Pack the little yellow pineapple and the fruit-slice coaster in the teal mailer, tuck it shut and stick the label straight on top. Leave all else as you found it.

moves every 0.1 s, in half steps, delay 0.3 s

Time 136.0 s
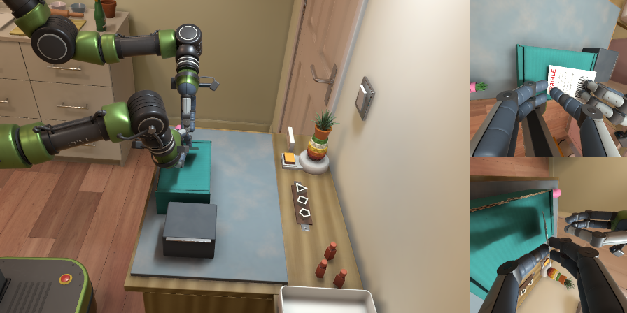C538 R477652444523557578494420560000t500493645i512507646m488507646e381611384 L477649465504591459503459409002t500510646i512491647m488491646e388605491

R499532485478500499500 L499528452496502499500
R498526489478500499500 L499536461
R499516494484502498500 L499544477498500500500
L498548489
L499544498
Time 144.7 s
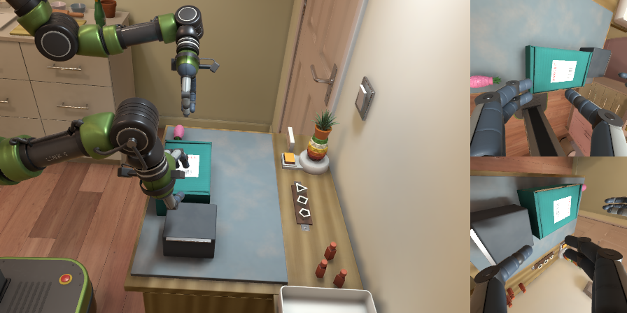C538 R479642405524570567494433574050t500466645i512533646m488533646e380612375 L476639473504591459501459409050t500534645i512467646m488467646e389604494

hold
hold
hold
hold
hold
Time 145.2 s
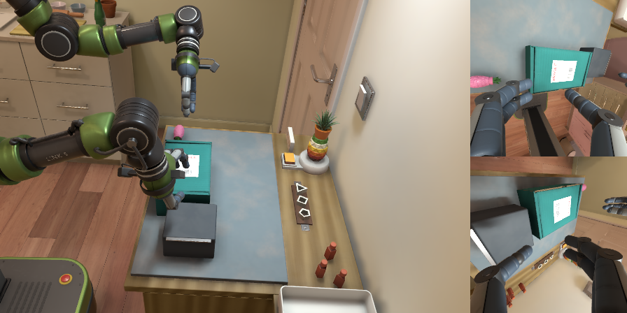C538 R479642405524570567494433574050t500466645i512533646m488533646e380612375 L476639473504591459501459409050t500534645i512467646m488467646e389604494

done
